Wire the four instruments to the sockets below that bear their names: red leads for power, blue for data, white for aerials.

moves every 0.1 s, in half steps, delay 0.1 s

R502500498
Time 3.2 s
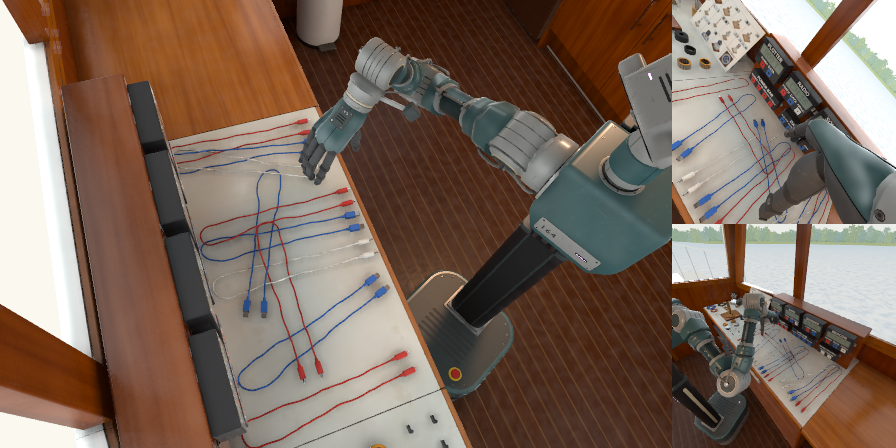C562 R517706391501600500429500429096t515488623i521606624m504606625r487607622l472604602e568714457

E510498
E533493
E559487
E573483
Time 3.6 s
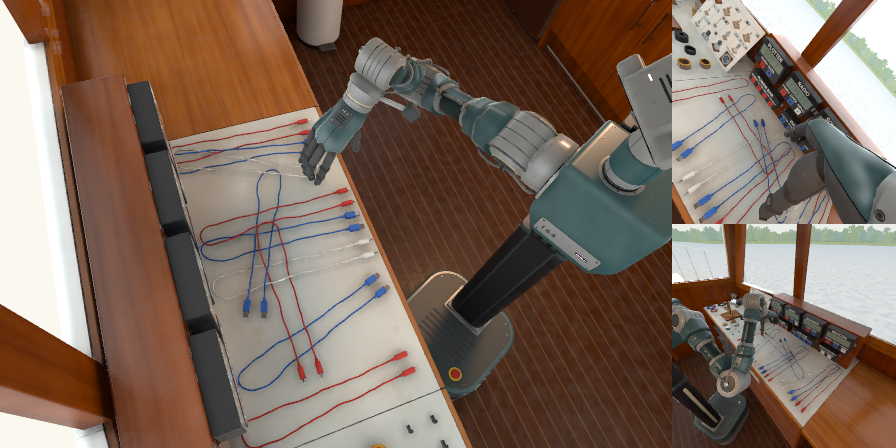C562 R517706390501600500429500429096t515488623i521606624m504606625r487607622l472604602e568714457

E564485
hold
hold
hold
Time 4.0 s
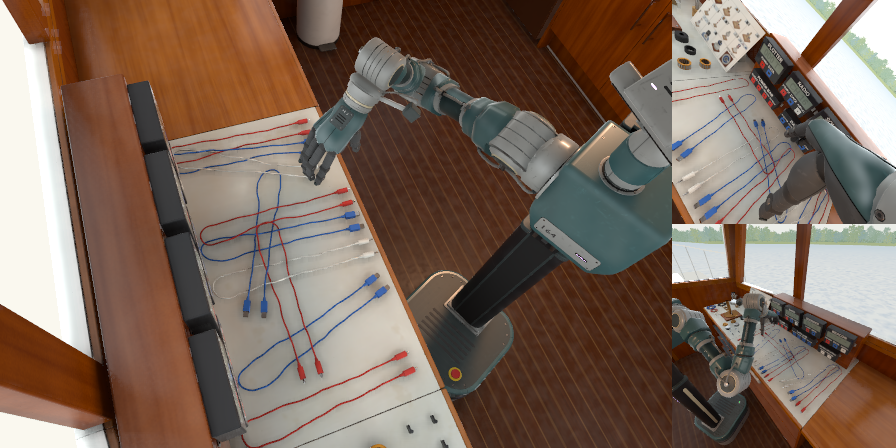C562 R517706390501600500429500429096t515488623i521606624m504606625r487607622l472604602e568714457

R503498499
hold
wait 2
B499498500
B498493498
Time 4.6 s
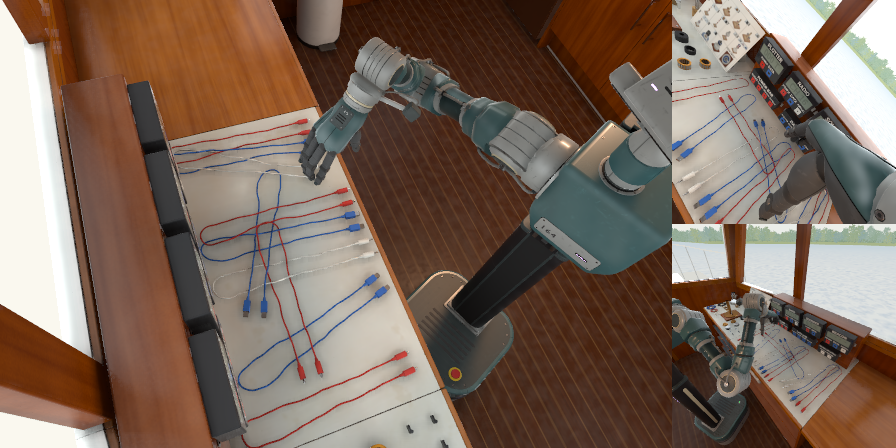C562 R517706391501600500429501429096t515488623i521606624m504606625r487607622l472604602e568714457

B495484496
B491474494
B488466493
B486460491
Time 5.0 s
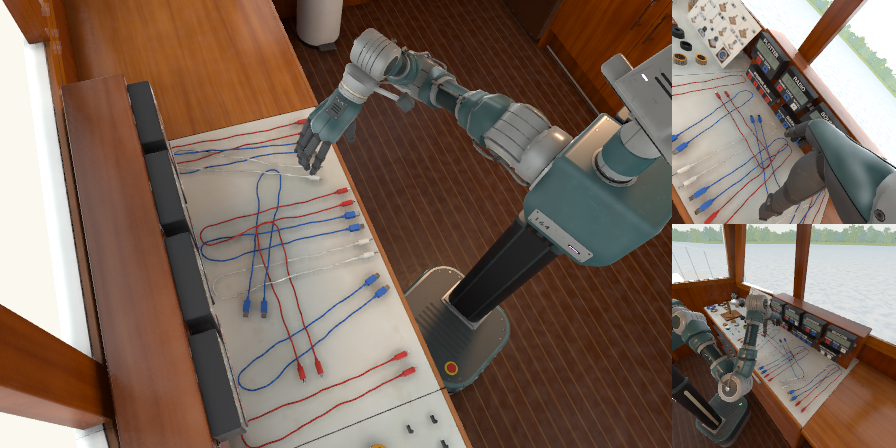C562 R514706398501600500429501430096t515488623i521606624m504606625r487607622l472604602e566714462

B485456490
B485454490
B485455491
B486457491
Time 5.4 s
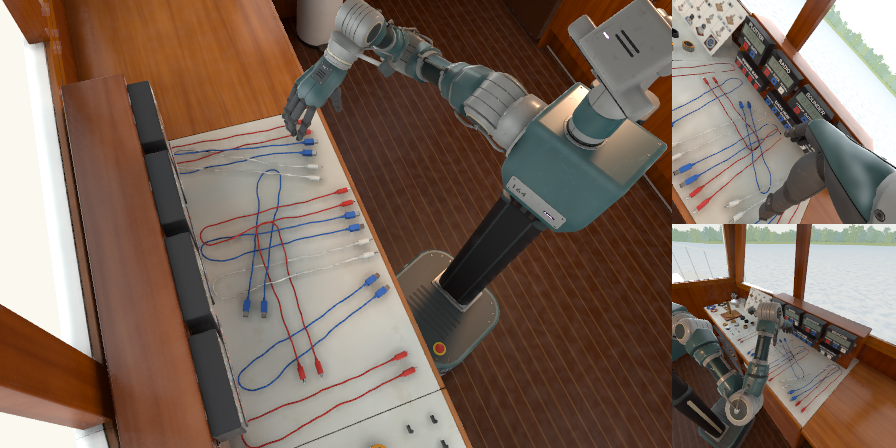C562 R506706420501600500427500432096t515488623i521606624m504606625r487607622l472604602e561714481

B487461491
B489467492
B491475494
B495484497
